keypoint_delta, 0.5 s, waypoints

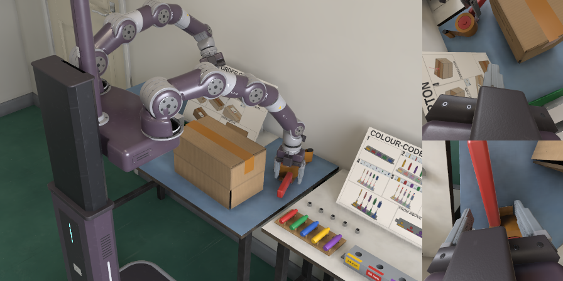R 298 1216 1644, 0 100 -1, -92 0 40, 80. L 41 978 1938, 32 77 -55, -94 29 -15, 0. Base. Camera 2014, 0 54 84, 100 0 0

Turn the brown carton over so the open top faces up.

R500456500 L499500500496501499505498501 B500500500
